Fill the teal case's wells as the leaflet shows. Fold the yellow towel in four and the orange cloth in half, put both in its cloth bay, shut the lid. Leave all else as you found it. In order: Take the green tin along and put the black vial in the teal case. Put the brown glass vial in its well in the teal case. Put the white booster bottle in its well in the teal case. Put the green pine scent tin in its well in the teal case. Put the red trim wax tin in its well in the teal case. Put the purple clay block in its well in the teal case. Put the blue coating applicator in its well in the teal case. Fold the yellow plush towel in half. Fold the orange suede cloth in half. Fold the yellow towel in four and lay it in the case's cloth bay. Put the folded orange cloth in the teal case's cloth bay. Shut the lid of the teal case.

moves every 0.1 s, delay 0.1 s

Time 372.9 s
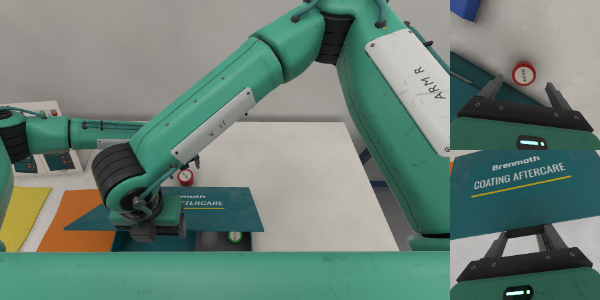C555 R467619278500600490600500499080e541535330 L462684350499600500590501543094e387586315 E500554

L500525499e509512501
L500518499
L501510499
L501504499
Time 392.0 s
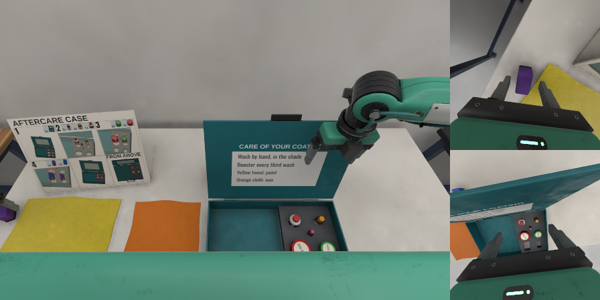C555 R568620324501600500600499501100e650544284 L302692315500600500592500540062e343572261 E500554

L500499499500500500461
hold
L501498499
hold
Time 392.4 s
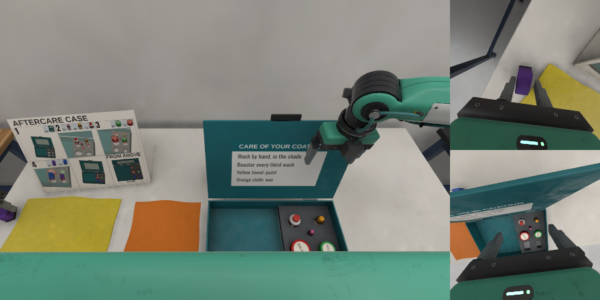C555 R568620324501600500600499501100e650544284 L302692315500600500592500540029e343572261 E500554

hold
L501498499500500500492
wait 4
L500497499
hold
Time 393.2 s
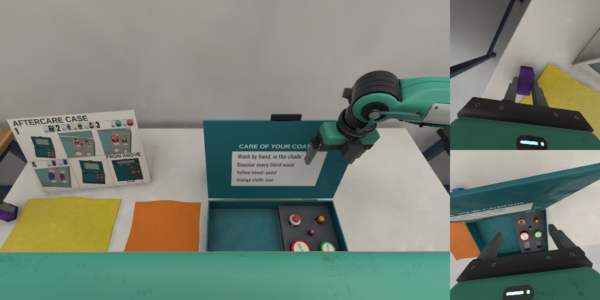C555 R568620324501600500600499501100e650544284 L302692315500600500592500540029e343572261 E500554

hold
hold
L502476499
L505455498
L518453496500501500500
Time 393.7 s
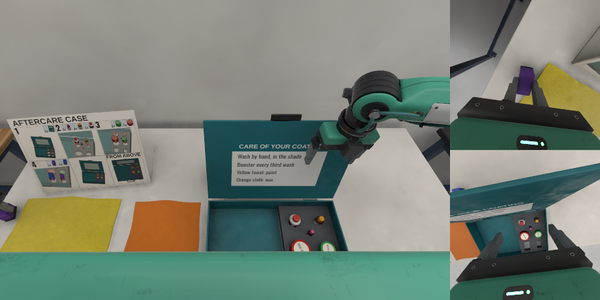C555 R568620324501600500600499501100e650544284 L302683314500600500592500540029e341566254 E500554

L534465494500502500500
L546479493500502500500
L552491493500502500500
L555495493500503499500
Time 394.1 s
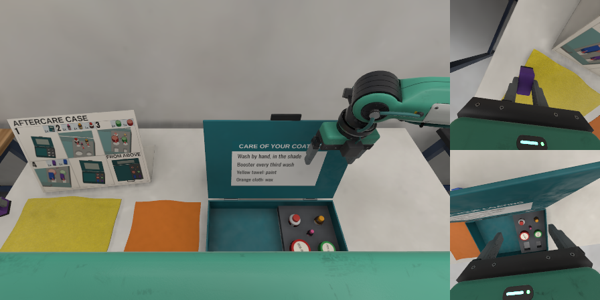C555 R568620324501600500600499501100e650544285 L317673313499600500593501537029e338560241 E500554

L555496492500503499500
L555495491500503500500
L555495491500503500500
L555496492500503499500
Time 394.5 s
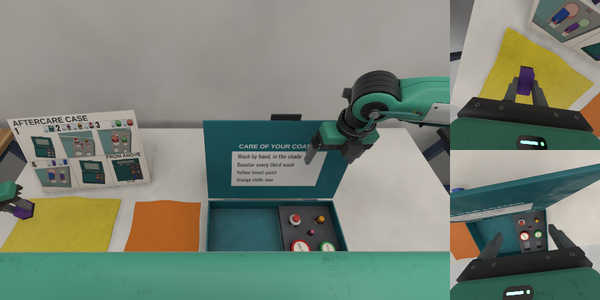C555 R568620324501600500600499501100e650544285 L340672310499600501594501533029e338558235 E500554

L555496492500503499500
L554496492500503500500
L554496492500503500500
L554496492499503499500
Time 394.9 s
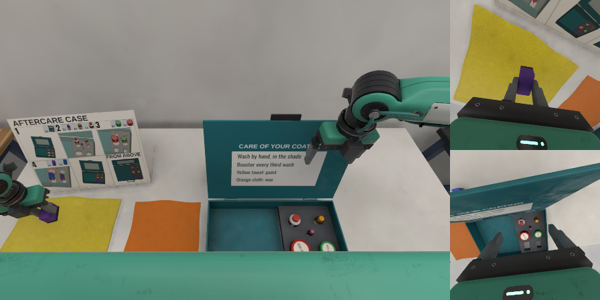C555 R568620324501600500600499501100e650544285 L363670307499600501596501529029e338559237 E500554

L555495492499503499500
L555495493500502500500
L555496492500502500500e502507527
L554496492500503500500e503506533
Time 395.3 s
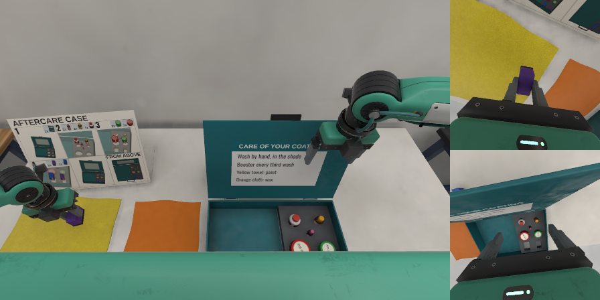C555 R568620324501600500600499501100e649544285 L387669304499600500597501526029e339562245 E500554

L554496492500503500500
L554496492500503500500
L554496491500503499500
L554496492500503499500
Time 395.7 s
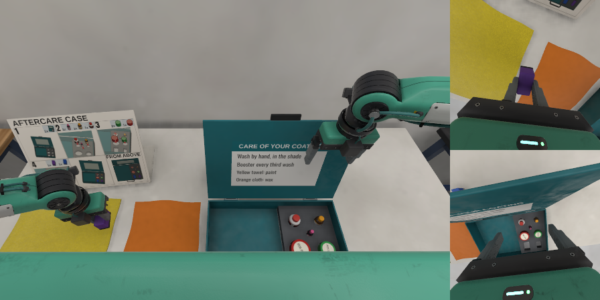C555 R568620324501600500600499501100e649544284 L410667300499600500598501521029e342566261 E500554

L554496492500503500500e519516551
L553496492500503500500e525516554
L554496492500503500500
L554496492500503500500
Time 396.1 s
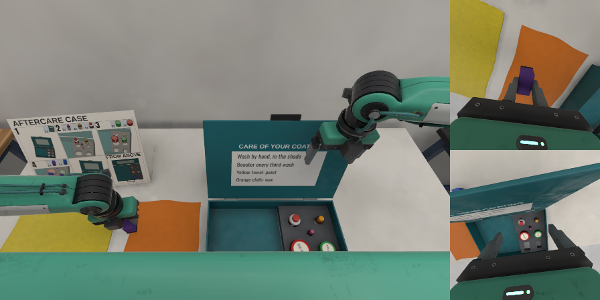C555 R568620324501600500600499501100e649544284 L433666297499600500599501517029e352574284 E500554

L555496492500503499500
L553496492500503499500e544522547
L553496491500503500500e549521546
L553496492500503500500e553521542
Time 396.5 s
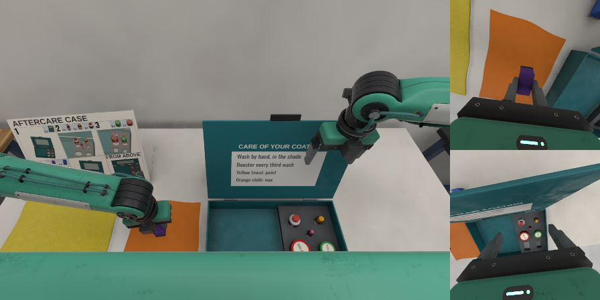C555 R568620324501600500600499501100e649544284 L456665294499600500599500513029e371584304 E500554

L554496492500503500500e556521537
L553496492500503499500e557520530
L553496491500503499500e558517526
L553496492e559515522
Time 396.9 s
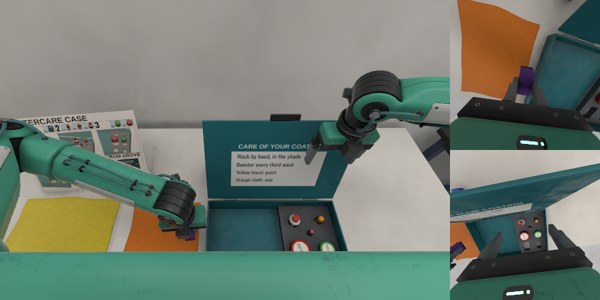C555 R568620324500600500600500501100e649544284 L480663291500600500600500508029e395593318 E500554

L554496492500502500500
R499499499 L552497493500503500500
L552496492500503499500
L552496492500503499500e557506507
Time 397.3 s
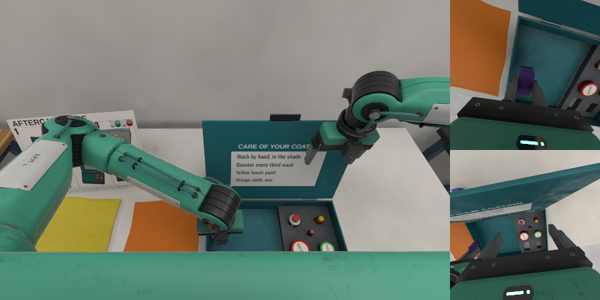C555 R568620324500600500600500501100e649544284 L503662288499600500600501505029e421599324 E500554

L552496492500503500500
L553496493500503499500
L550496492500503499500
L530497494
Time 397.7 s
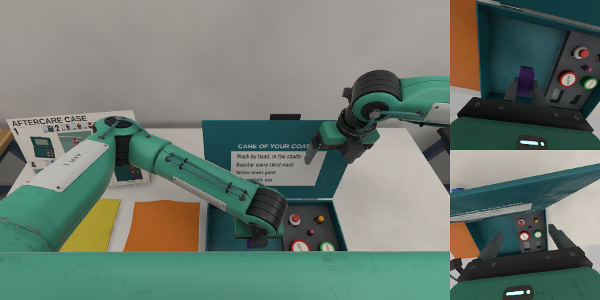C555 R568620324500600500600500501100e648544284 L526660285499600499600501500029e445601324 E500554

hold
hold
hold
hold
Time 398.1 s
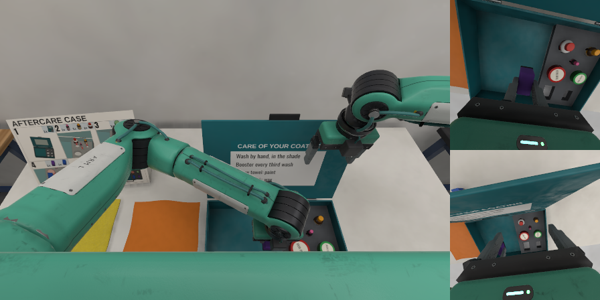C555 R568620324500600500600500501100e648544285 L531660284500600500600500499029e447601324 E500554

hold
L500500499
L499501499
hold
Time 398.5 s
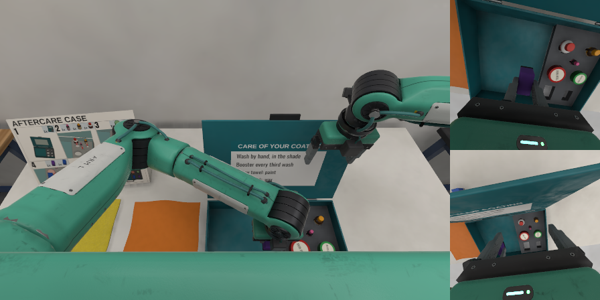C555 R568620324500600500600500501100e648544284 L531660284500600500600500499029e447601324 E500554

hold
hold
L499499499
B499497500
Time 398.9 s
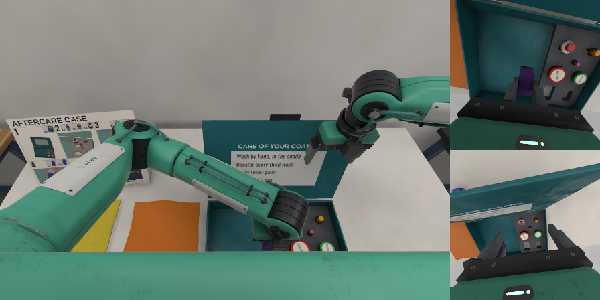C555 R568620324500600500600500501100e648544284 L531660284500600500600500499029e447601324 E500554

B494489501
B488477501
B483466501
L503499497501500501500 B478456501
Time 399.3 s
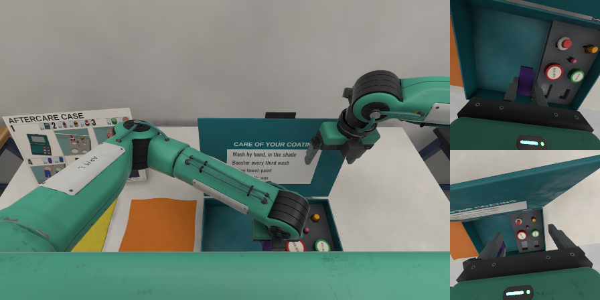C555 R568620323501600500600499501100e648544285 L532660284500600500600500499029e447601325 E500554

B474449502
B473446502
B472445502
B473447502
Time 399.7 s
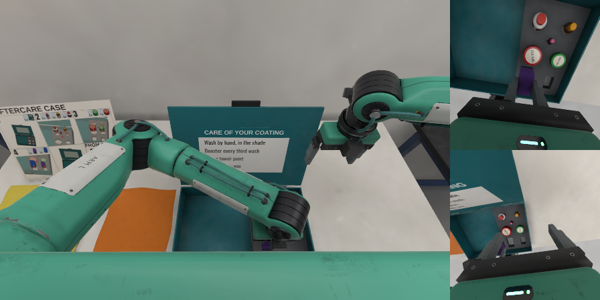C555 R568620324500600500600500501100e648544284 L531660284499600500600501499029e447601324 E500554

B475451502
L498499499 B479458501
B484467501
B490479500
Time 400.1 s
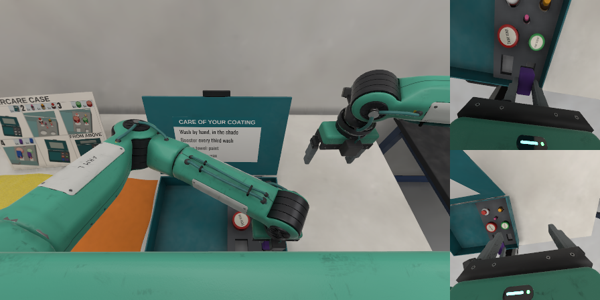C555 R567620325500600500600500501100e647544286 L530660285499600500600501499029e445601325 E500554

hold
hold
hold
hold
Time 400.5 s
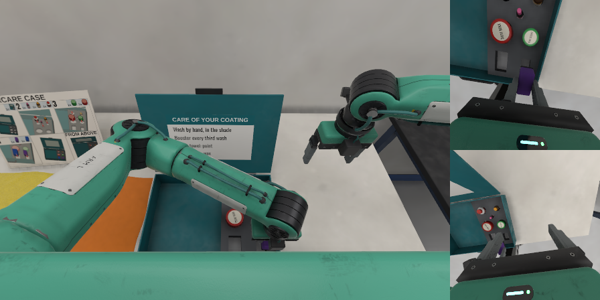C555 R567620324501600500600499501100e649544285 L531660284500600500600500499029e447601324 E500554

hold
hold
hold
hold
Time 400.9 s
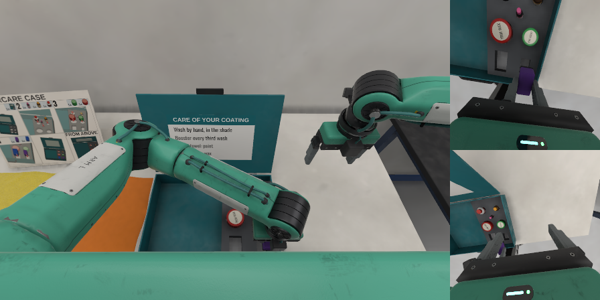C555 R568620324500600500600500501100e648544285 L531660284499600500600501499029e447601324 E500554

hold
hold
L499513502
L500527504500500499500
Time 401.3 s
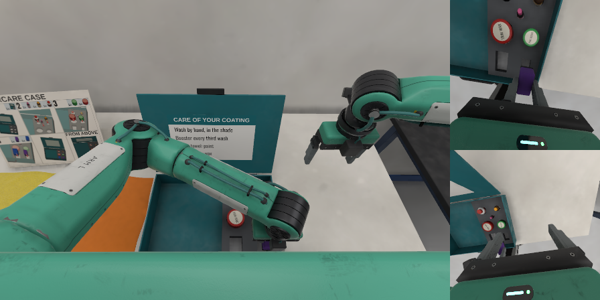C555 R568620324500600500600500501100e649544284 L531662285499600500600501499029e447602324 E500554

L499530503
L498526502
L498524500
L499523499e500507496
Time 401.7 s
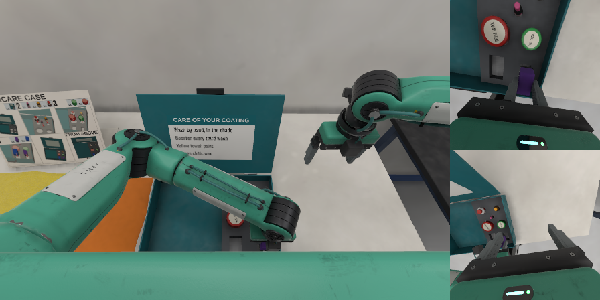C555 R568620324500600500600500501100e649544284 L531675286500600500600500499029e445608321 E500554

L500514499
hold
L499499499
hold
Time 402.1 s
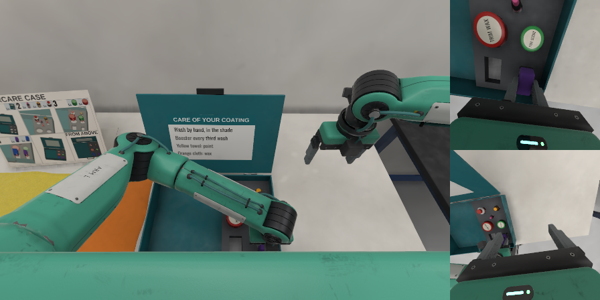C555 R568620324500600500600500501100e648544284 L531678286500600500600500499029e445609320 E500554

hold
hold
L499500498
L499502497
L499503496
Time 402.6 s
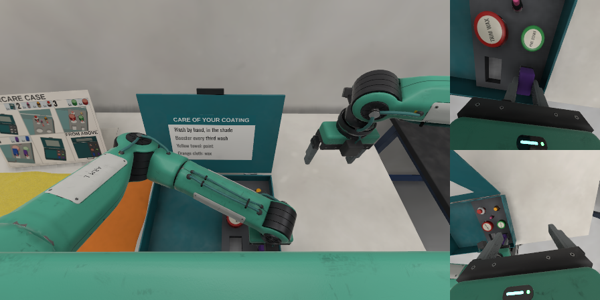C555 R568620324500600500600500501100e648544284 L531679285500600500600500499029e445609320 E500554

L499504495500501500500
L499504495
L499504495
L499504496
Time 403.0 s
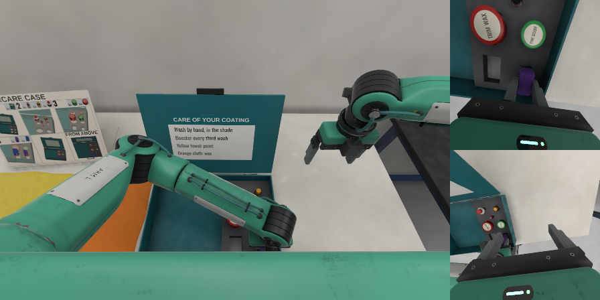C555 R568620324500600500600500501100e648544284 L531681284500600500600500498029e446610319 E500554

L499504498
L499504499
L499505499
L499505499
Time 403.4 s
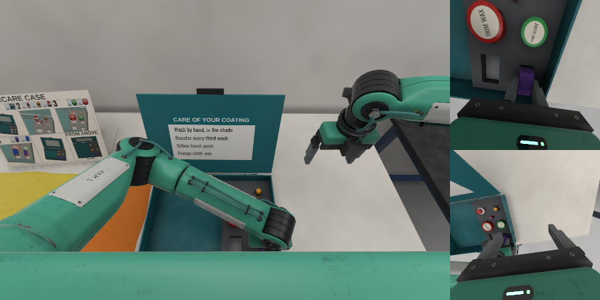C555 R568620324500600500600500501100e648544284 L531683283500600500600500498029e446611318 E500554

L499505500
L499505500
L499505499
L499505499
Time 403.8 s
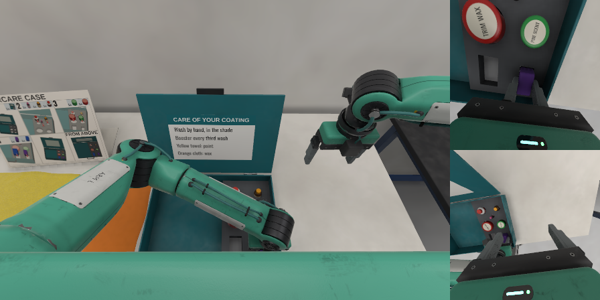C555 R568620324500600500600500501100e648544284 L531686284500600500600500499029e446613318 E500554

L499505499
L499505499
L499504499
hold
